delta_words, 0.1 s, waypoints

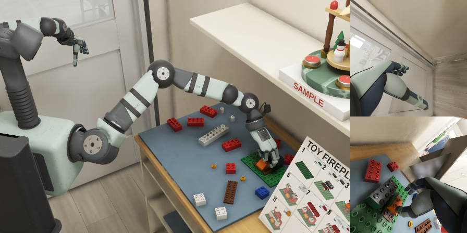R 253 992 1049, 1 100 0, 50 0 -87, 42, tips 13 12 104, 20 66 105, 5 67 105, -8 34 55. L -418 829 1498, 0 100 0, -28 0 -96, 81, tips 13 10 103, 18 -89 104, 3 -89 105, -11 -90 102. Base. Camera 1063, -3 61 80, 100 5 0

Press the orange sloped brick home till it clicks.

R right 5 up 1 near 7 tipaway 0 close 1t500499500i501500500m500500500r500500500 L right 1 down 1 away 1 B500500500
